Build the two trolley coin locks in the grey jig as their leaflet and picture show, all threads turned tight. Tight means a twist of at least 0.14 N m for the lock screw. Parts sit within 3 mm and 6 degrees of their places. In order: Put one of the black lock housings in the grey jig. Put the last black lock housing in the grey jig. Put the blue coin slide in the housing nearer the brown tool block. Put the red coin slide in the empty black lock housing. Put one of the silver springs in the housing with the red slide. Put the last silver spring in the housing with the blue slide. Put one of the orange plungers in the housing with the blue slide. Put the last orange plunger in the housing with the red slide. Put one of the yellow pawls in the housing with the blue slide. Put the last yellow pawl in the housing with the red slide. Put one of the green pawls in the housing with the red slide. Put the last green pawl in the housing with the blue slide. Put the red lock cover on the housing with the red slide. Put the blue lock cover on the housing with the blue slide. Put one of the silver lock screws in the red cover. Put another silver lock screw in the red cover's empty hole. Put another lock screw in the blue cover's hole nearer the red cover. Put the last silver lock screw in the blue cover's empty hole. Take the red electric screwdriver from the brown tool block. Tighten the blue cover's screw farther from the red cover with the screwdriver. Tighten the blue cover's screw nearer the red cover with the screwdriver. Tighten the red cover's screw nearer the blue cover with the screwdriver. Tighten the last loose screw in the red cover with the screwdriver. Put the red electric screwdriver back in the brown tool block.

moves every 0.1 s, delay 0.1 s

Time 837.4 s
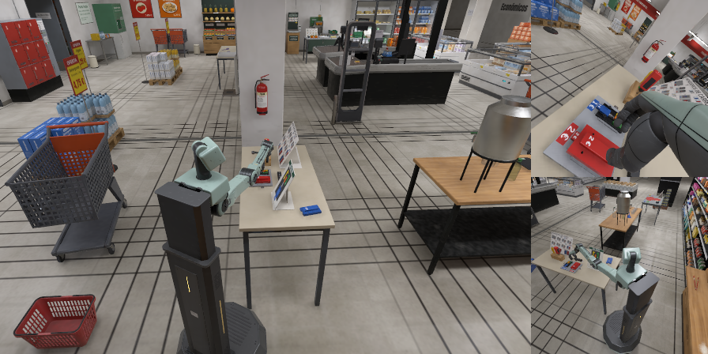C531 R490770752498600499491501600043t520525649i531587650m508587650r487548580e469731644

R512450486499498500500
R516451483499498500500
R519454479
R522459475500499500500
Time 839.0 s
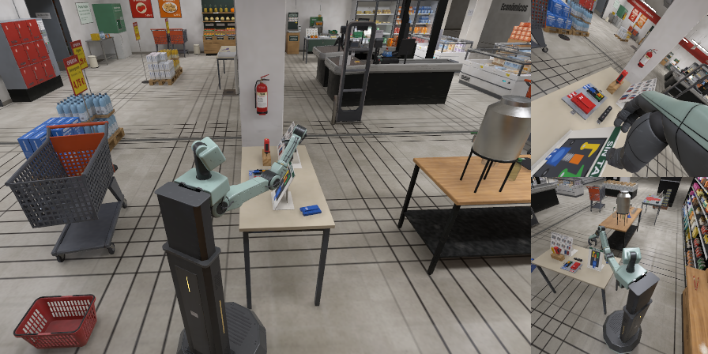C531 R540729697499600500483500598043t520525649i531587650m508587650r487548580e505728622

R535514461
R533518462499499500500
R531524465500498500500
R529528467
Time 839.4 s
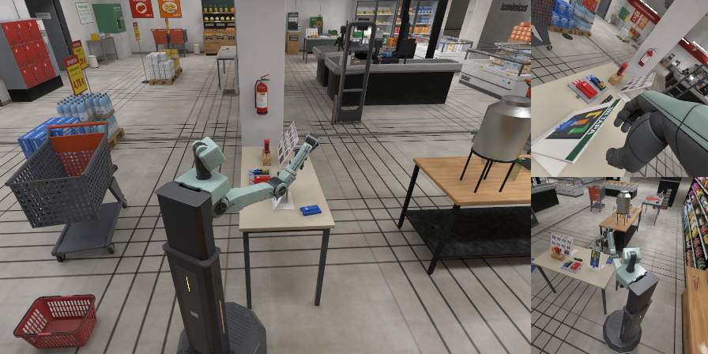C531 R555737680499600500480500598043t520525649i531587650m508587650r487548580e513733611

R527534470499499500500
R524539473499499500500
R520543477500498500500
R517546481
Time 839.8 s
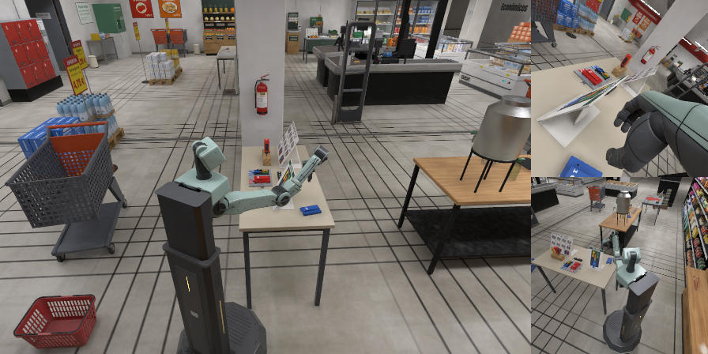C531 R565752669499600500478500598043t520525649i531587650m508587650r487548580e516740604

R513547485500499499500
R510548489500499499500
R507546492500498500500
R505542494
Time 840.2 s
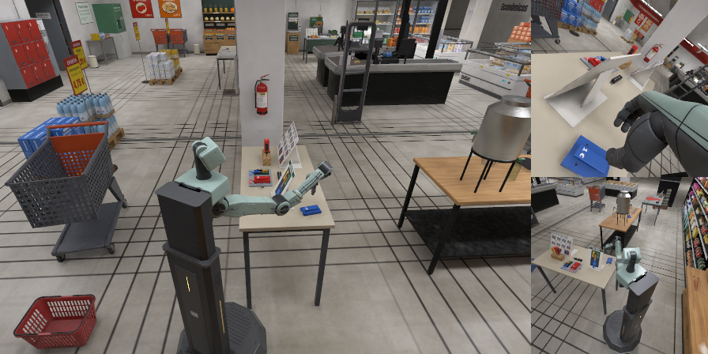C531 R570773663499600500476500597043t520525649i531587650m508587650r487548580e516751597

R503536496500499499500
R501532498
R501527499
R500523499500499500500
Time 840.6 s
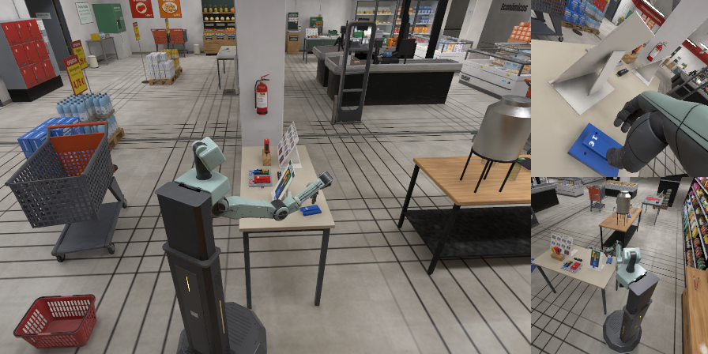C531 R572789662500600500474500597043t520525649i531587650m508587650r487548580e514758594

R500518499
R500513500
R500508500
hold
